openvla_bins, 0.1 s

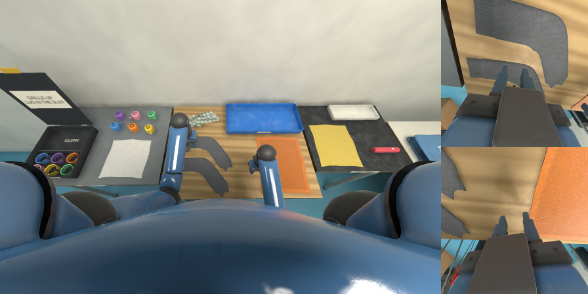R 190 127 805, 1 45 89, 96 -24 11, 36. L -165 -8 822, 3 45 89, 100 -4 -1, 30. Base. Head 0 63. Camera 1623, 0 -45 -89

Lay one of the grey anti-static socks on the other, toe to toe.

110 136 125 128 123 119 97 115 137 130 128 128 127 81 128 128 128 128 128
